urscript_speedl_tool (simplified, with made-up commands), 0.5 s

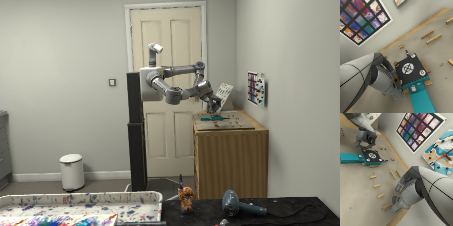R 334 413 2233, 0 100 0, 83 0 56, 6, tips 17 35 122, 18 67 124, 7 47 80, -10 44 71. L 351 487 2520, 1 100 0, -99 1 -15, 3, tips 17 -37 122, 19 -64 124, 7 -48 68, -11 -46 61. Base. Camera 1437, -1 18 98, 100 4 0

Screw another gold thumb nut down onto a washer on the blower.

right: speedl(in_tool([0.000, 0.000, 0.000, 0.00, 0.00, 0.00]), a=5)
right: rq_move(240)
right: set_thumb([0.000, 0.000, 0.000])
right: set_index([0.000, 0.000, 0.000])
right: set_middle([0.000, 0.000, 0.000])
right: set_ring([0.000, 0.000, 0.000])
left: speedl(in_tool([0.000, 0.001, 0.010, 0.00, 0.00, 0.00]), a=5)
left: rq_move(255)
left: set_thumb([0.000, 0.000, 0.000])
left: set_index([0.000, 0.000, 0.000])
left: set_middle([0.000, 0.000, 0.000])
left: set_ring([0.000, 0.000, 0.000])
set_base([0.000, 0.000, 0.000])
